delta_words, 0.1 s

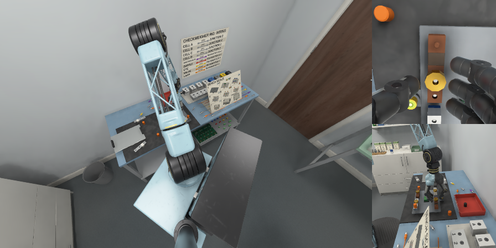R -93 871 803, 0 100 0, 48 0 -88, 36, tips 0 -31 176, 30 28 178, 0 29 178, -30 28 178. Base. Camera 968, 0 82 57, 100 0 0

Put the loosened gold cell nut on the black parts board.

R right 1 down 5 cw 26 open 1t500499500i500500500m500501500r500500500 B500500500
